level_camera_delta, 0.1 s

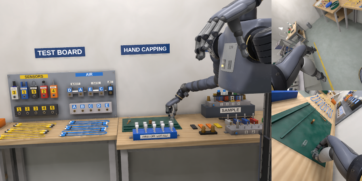R 239 481 1699, 0 100 0, -100 0 -5, 2, tips 15 34 125, 16 58 126, 6 43 74, -10 40 66, -22 39 60. L 219 20 631, 0 100 0, 100 0 4, 96, tips 15 12 123, 21 -106 124, 4 -106 125, -13 -107 122, -28 -104 102. Base. Camera 505, -1 17 99, 100 4 0

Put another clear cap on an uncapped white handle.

R500500500500500500498t501504498i501495498m500500500r500500499l501500499 B500500500
